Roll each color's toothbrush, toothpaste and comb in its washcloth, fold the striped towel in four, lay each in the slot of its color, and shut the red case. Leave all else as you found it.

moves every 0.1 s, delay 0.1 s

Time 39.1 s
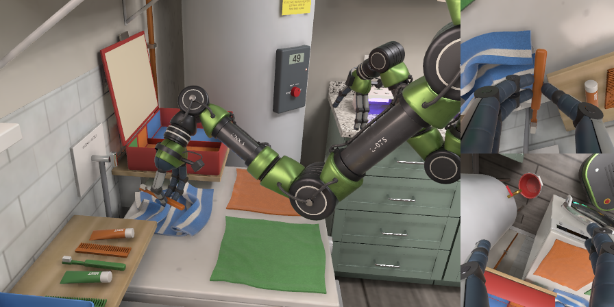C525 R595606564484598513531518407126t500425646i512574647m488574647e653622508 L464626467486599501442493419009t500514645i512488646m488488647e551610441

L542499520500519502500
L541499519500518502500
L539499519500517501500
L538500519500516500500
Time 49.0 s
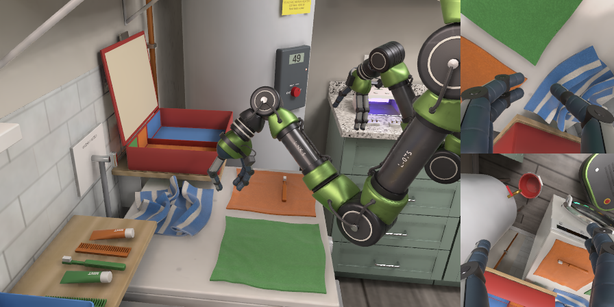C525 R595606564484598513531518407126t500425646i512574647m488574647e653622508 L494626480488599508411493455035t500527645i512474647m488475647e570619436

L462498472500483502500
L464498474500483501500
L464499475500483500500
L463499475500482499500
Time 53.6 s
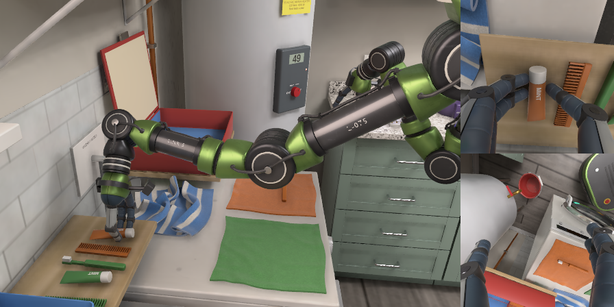C525 R595606564484598513531518407126t500425646i512574647m488574647e653622508 L436637445500600500487500401023t500520645i512481647m488480646e521586438

Li500501500m500504500
Lt500500501m500499500
Lt500495498i500503499m500500499
Lt500492497i500505498m500502499
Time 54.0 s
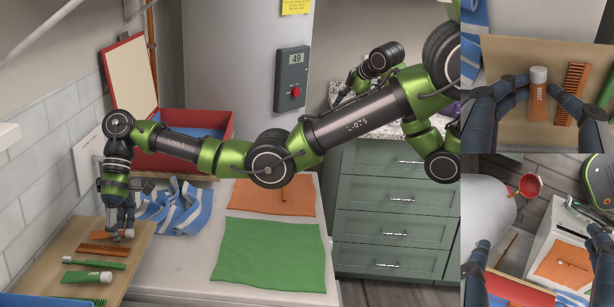C525 R595606564484598513531518407126t500425646i512574647m488574647e653622508 L436637445500600500487500401021t500520645i512482647m488482646e521586438

Lt500492497i500506498m500506498
hold
Li500506498
Lm500506498
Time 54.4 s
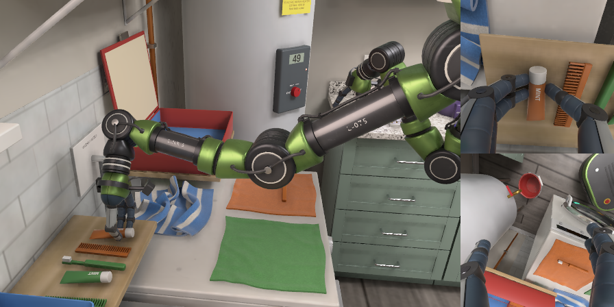C525 R595606564484598513531518407126t500425646i512574647m488574647e653622508 L436637445500600500487500401019t500518644i512482646m488482646e521586438

hold
hold
L502493499
L503488499500500501500
L504484499
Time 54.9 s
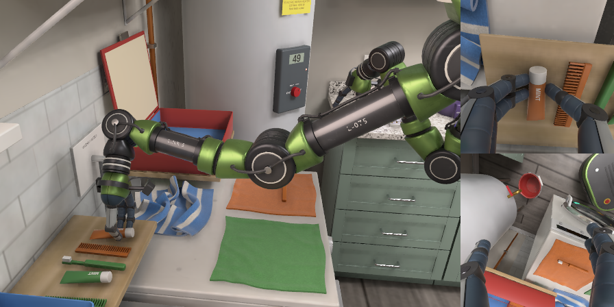C525 R595606564484598513531518407126t500425646i512574647m488574647e653622508 L436636445500600500487500401019t500518644i512482646m488482646e521586438

L505484500500500501500
L506485500500500501500
L507487500500500501500
L507489499500500501500
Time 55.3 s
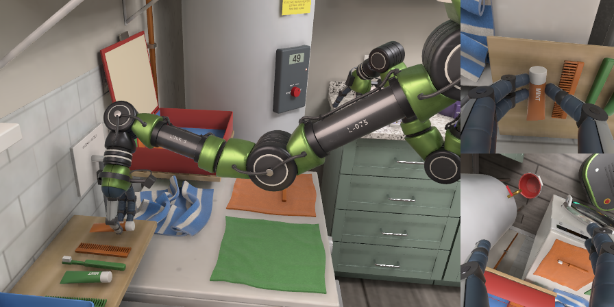C525 R595606564484598513531518407126t500425646i512574647m488574647e653622508 L437631445498600500487500401019t500518644i512482646m488482646e523588438

L508491499500500502500
L510493500500502502500
L512495502500504502500
L517495505499506502500
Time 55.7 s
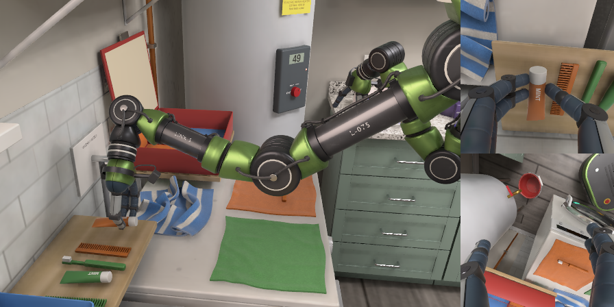C525 R595606564484598513531518407126t500425646i512574647m488574647e653622508 L439628445496600500486500401019t500518644i512482646m488482646e526591437

L521495509499509502500
L526496513499512503500
L529497515499514503500
L532497517499516503500
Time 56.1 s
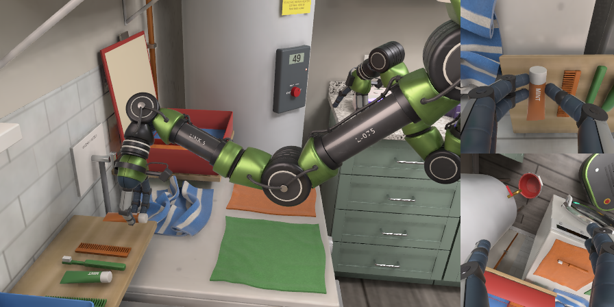C525 R595606564484598513531518407126t500425646i512574647m488574647e653622508 L446627448493600500475498403019t500518644i512482646m488482646e534599438

L535497519498518503500
L537497521499520504500
L539498522499520504500
L539498523499521503500
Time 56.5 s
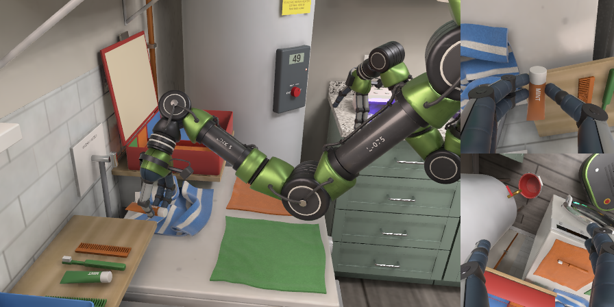C525 R595606564484598513531518407126t500425646i512574647m488574647e653622508 L458626455489599500454495411019t500518644i512482646m488482646e546608438

L540498524499521503500
L539498524500521503500
L539498524500520502500
L537499523500519501500
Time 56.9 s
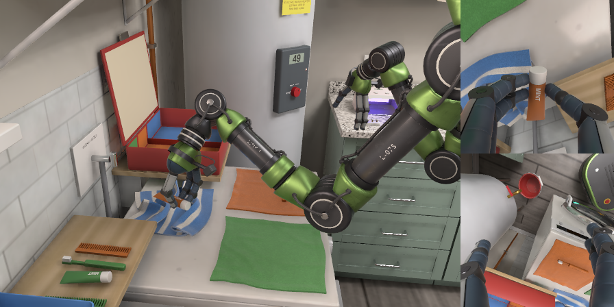C525 R595606564484598513531518407126t500425646i512574647m488574647e653622508 L472626464485599503434492426019t500518644i512482646m488482646e558615437

L536499523500518501500
L535500524500517500500
L535500525500516499500
L537502527500516498500
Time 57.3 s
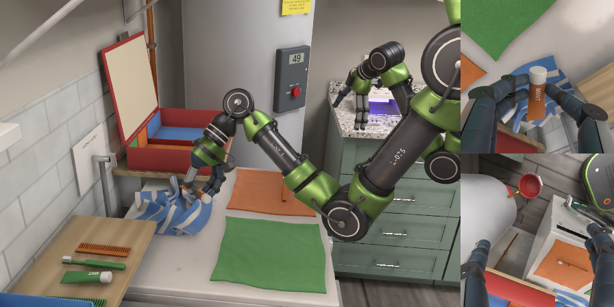C525 R595606564484598513531518407126t500425646i512574647m488574647e653622508 L484626472485599506419491442019t500518644i512482646m488482646e567618436

L538503529500516498500
L540504531499517498500
L541504533499517497500
L542506534498517497500
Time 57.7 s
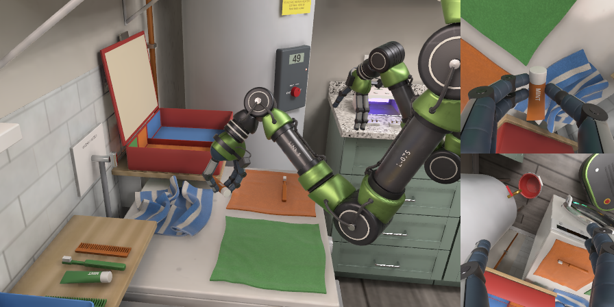C525 R595606564484598513531518407126t500425646i512574647m488574647e653622508 L497627483488599507409492459019t500518644i512482646m488482646e574620436

L541506535498517496500
L541507536497517496500
L540508535497516496500
L538509534497515497500
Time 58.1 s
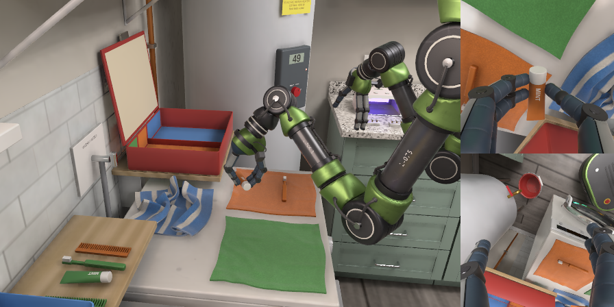C525 R595606564484598513531518407126t500425646i512574647m488574647e653622508 L512630495494600506402495479019t500518644i512482646m488482646e578620438

L536509532498515497500
L534509530498514497500
L531509527498513497500
L527509524498511498500
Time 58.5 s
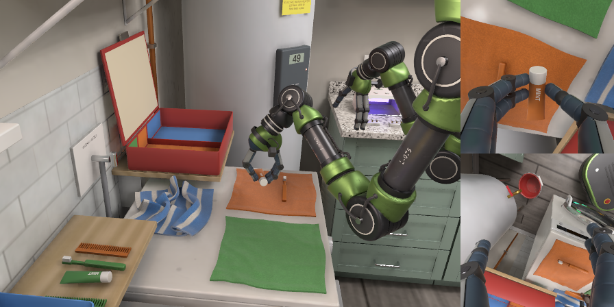C525 R595606564484598513531518407126t500425646i512574647m488574647e653622508 L524633506498600503400498497019t500518644i512482646m488482646e580620440

L523509520498509498500
L518508515498507499500
L513508510499505499500
L508508506500504500500
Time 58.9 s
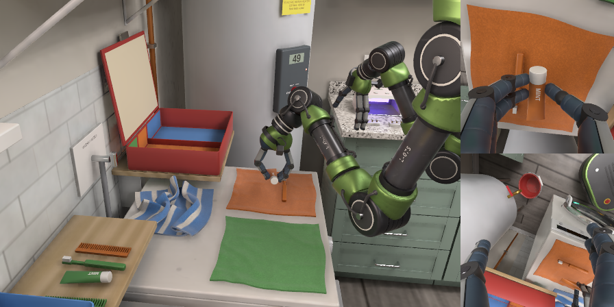C525 R595606564484598513531518407126t500425646i512574647m488574647e653622508 L532636513500600500400500508019t500518644i512482646m488482646e582620442

L505509503
L504509502501502500500
L504509501500502500500
L503509501
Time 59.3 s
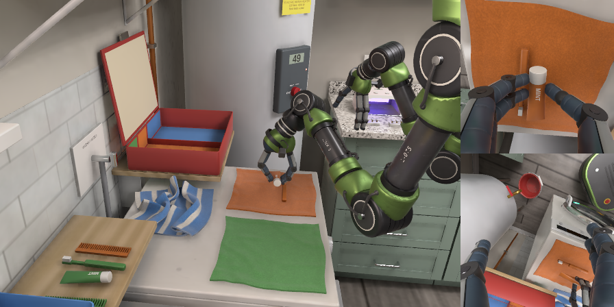C525 R595606564484598513531518407126t500425646i512574647m488574647e653622508 L534640515500600500401500511019t500518644i512482646m488482646e583620441

L503509501500502500500
L502509501
L502509500
L501510500
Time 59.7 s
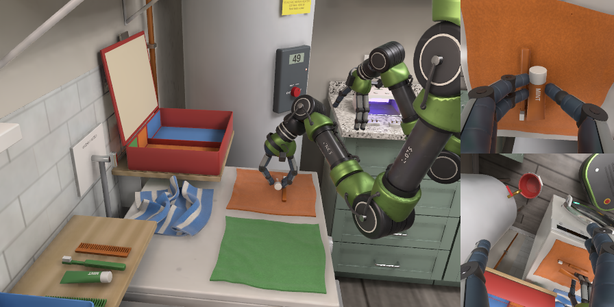C525 R595606564484598513531518407126t500425646i512574647m488574647e653622508 L535643516500600500401500513019t500518644i512482646m488482646e584620440

L501509500
L501506500
hold
hold
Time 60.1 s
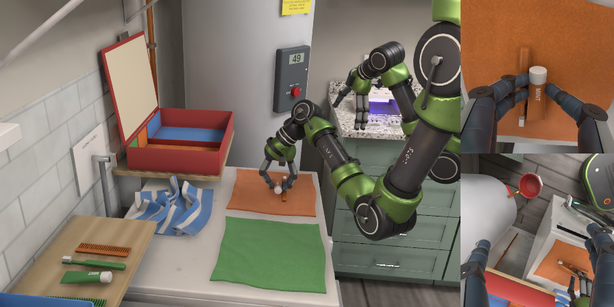C525 R595606564484598513531518407126t500425646i512574647m488574647e653622508 L535646516500600500401500513019t500518644i512482646m488482646e584621439

hold
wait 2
L500500498
hold
hold
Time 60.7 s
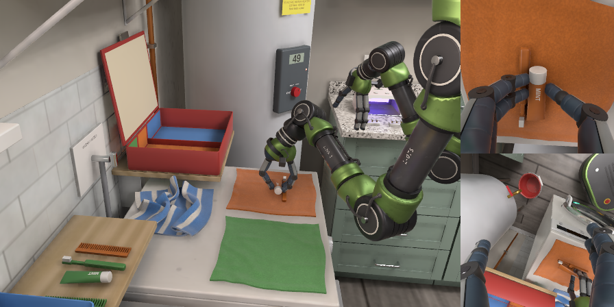C525 R595606564484598513531518407126t500425646i512574647m488574647e653622508 L535646516500600500401500513019t500518644i512482646m488482646e584621439

L500500499
hold
hold
hold
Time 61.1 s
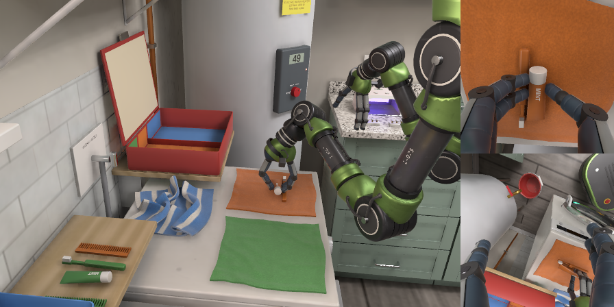C525 R595606564484598513531518407126t500425646i512574647m488574647e653622508 L535646516500600500401500513019t500518644i512482646m488482646e584621439

hold
Lt500497499i500503499m500503499
L500500499t500501500i500501500m500501500
Lt500502500i500498500m500498500
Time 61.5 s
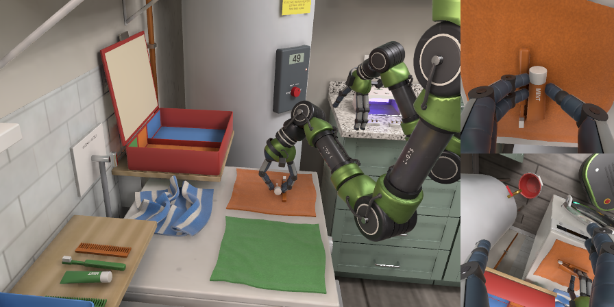C525 R595606564484598513531518407126t500425646i512574647m488574647e653622508 L535646516500600500401500513020t500519645i512482646m488482646e584621439

Lt500502500i500497500m500497500
Lt500503500i500495500m500495500
hold
hold
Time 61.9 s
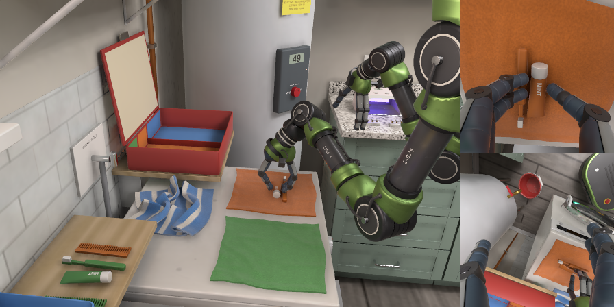C525 R595606564484598513531518407126t500425646i512574647m488574647e653622508 L535646516500600500401500513027t500522645i512479646m488479646e584621439

Li500497500m500497500
hold
hold
hold
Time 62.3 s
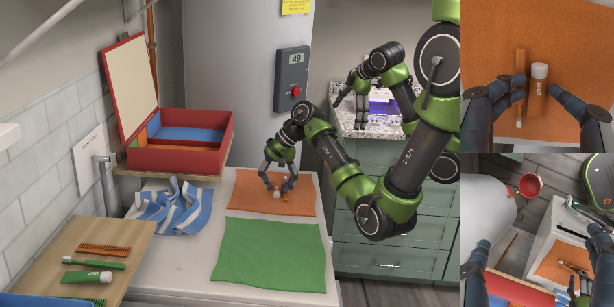C525 R595606564484598513531518407126t500425646i512574647m488574647e653622508 L535646516500600500401500513029t500523645i512477646m488477646e584621439

L501495499i500499501m500499501
L501489499500501500500
L500484499
L500483498t500501500
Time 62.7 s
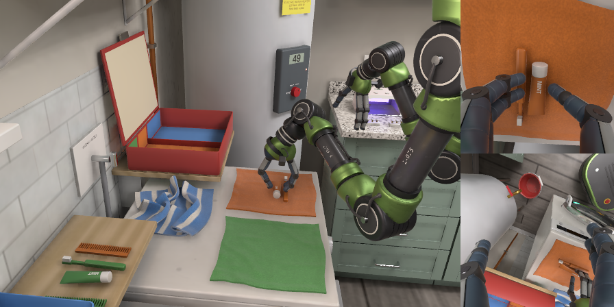C525 R595606564484598513531518407126t500425646i512574647m488574647e653622508 L535644515500600500401500514030t500523645i512476647m488476647e584621440

L499484498t500502501
L499485497
L499486497
L499487496
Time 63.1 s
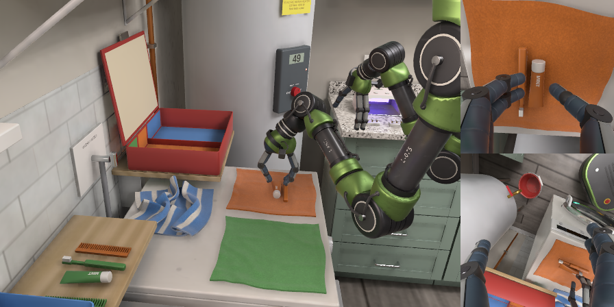C525 R595606564484598513531518407126t500425646i512574647m488574647e653622508 L534638515500600500401500514032t500525646i512476647m488476647e583620441

L497489495501499500500
L494490492501498501500
L490490487501496501500
L486491482501495501500t500499500
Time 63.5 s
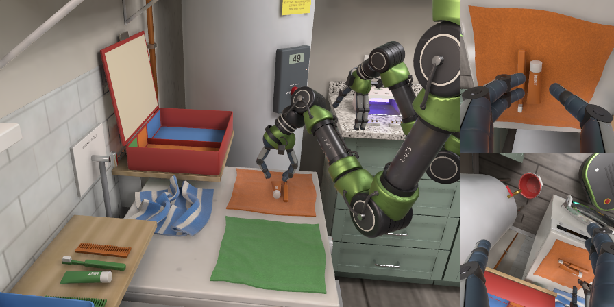C525 R595606564484598513531518407126t500425646i512574647m488574647e653622508 L532635513499600501401499512032t500525646i512476647m488476647e582620441

L482491477502493501500i500501500m500501500
L478491473503491501500
L474491469503489502500i500501500m500502500
L471491466503488502500t500499500m500501500
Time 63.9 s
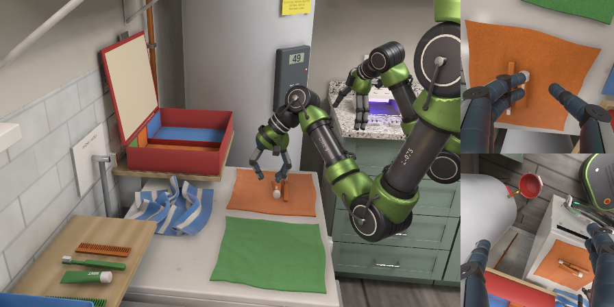C525 R595606564484598513531518407126t500425646i512574647m488574647e653622508 L525632504498600504400498501031t500524646i512477647m488477647e581621438

L469492463502487502500t500496499i500503499m500502499
L467493461502485502500t500498500i500502500m500502500
L465493459502484503500t500497499i500502500m500502500
L463493458503484503500t500500501
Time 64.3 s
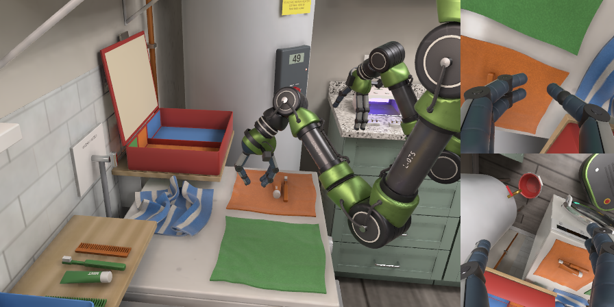C525 R595606564484598513531518407126t500425646i512574647m488574647e653622508 L513629491495600506401496484026t500522645i512479646m488479646e579621434

L462493457503484504500t500497500i500502500
L461494456502483503500t500501500i500499500m500499500
L462495457501483503500t500501500i500501500m500501500
L462495458501483503500t500501500i500499500m500499500
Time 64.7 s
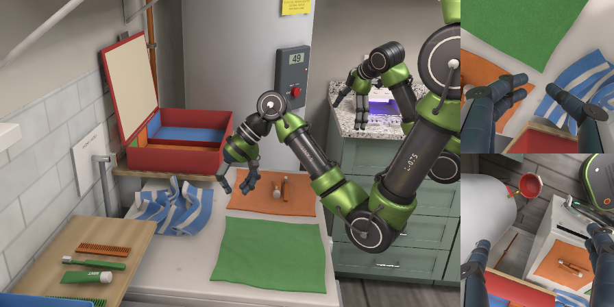C525 R595606564484598513531518407126t500425646i512574647m488574647e653622508 L499627476490599508407494465025t500521645i512479646m488479646e576621431

L463496460501484503500i500501500m500501500
L463496461501484503500t500499500
L465497464500485502500
L467498467500485502500
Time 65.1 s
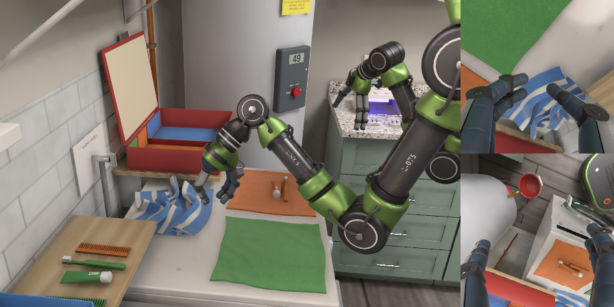C525 R595606564484598513531518407126t500425646i512574647m488574647e653622508 L486626462486599507415492447024t500521645i512480646m488480646e570620430

L468499469500485501500
L468499470500485500500
L467499470499484499500
L466499470499484499500
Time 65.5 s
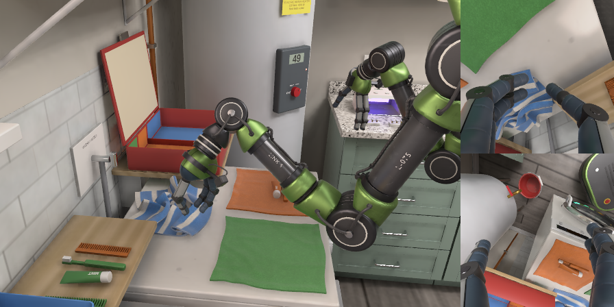C525 R595606564484598513531518407126t500425646i512574647m488574647e653622508 L474626452485599505427492433024t500521645i512480646m488480646e562617430

L464499469500483498500
L463499468500482498500
L462499468500482497500
L463499469500482497500
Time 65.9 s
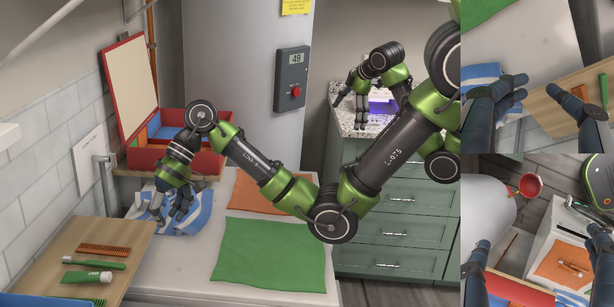C525 R595606564484598513531518407126t500425646i512574647m488574647e653622508 L461626441488599502442494419024t500521645i512480646m488480646e550612430

L463499470500482497500
L464499471500482497500
L465500473500483497500
L467500474501484497500
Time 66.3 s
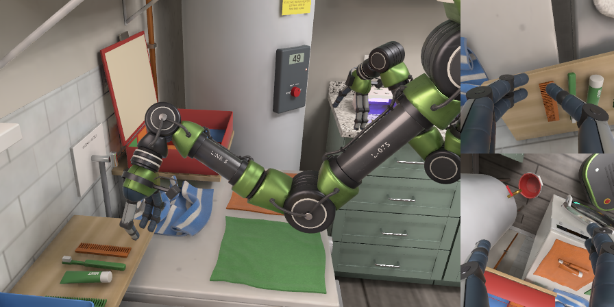C525 R595606564484598513531518407126t500425646i512574647m488574647e653622508 L447627431492600500461497408024t500521645i512480646m488480646e537604429

L470500476501486497500
L473500479501487498500
L477500483501489498500
L480500486501491498500
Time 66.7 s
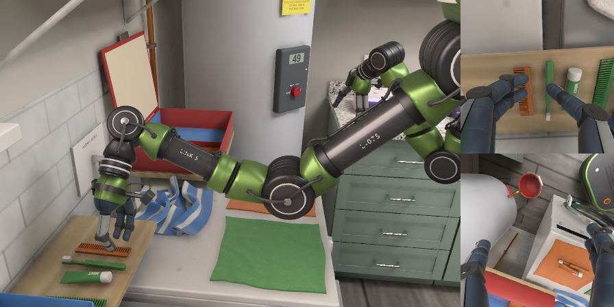C525 R595606564484598513531518407126t500425646i512574647m488574647e653622508 L437628423496600500477499403024t500521645i512480646m488480646e526594427

L484500490500493498500
L488500493500495499500
L493501496500497499500
L496503498
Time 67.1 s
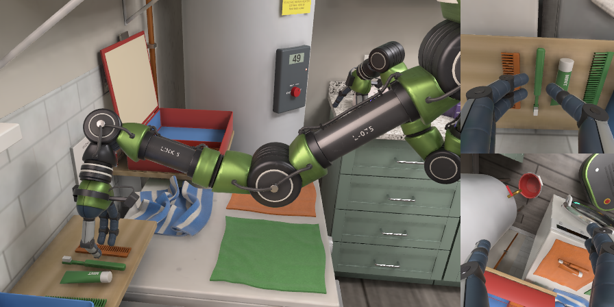C525 R595606564484598513531518407126t500425646i512574647m488574647e653622508 L432628420499600500484500401024t500521645i512480646m488480646e520588426

L497505500
L497508501
L498510501500499499500
L499511501
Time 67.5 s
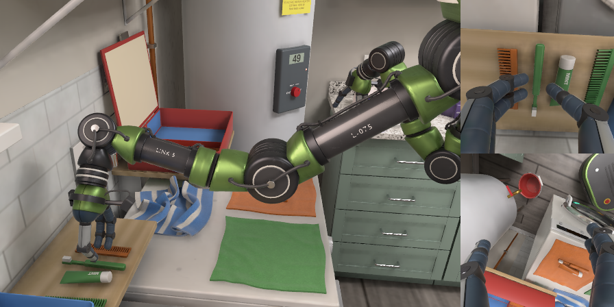C525 R595606564484598513531518407126t500425646i512574647m488574647e653622508 L430631420499600501484501401024t500521645i512480646m488480646e519586426

L500511500
L500511500
L501507500
hold
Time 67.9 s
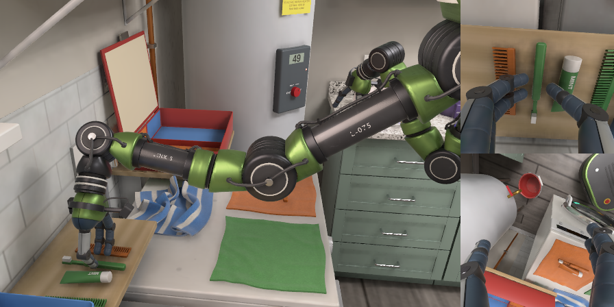C525 R595606564484598513531518407126t500425646i512574647m488574647e653622508 L430635420500600501485501401024t500521645i512480646m488480646e518585426

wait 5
L502498500
hold
hold
hold
L502500500499500500500
L502501500m500499500
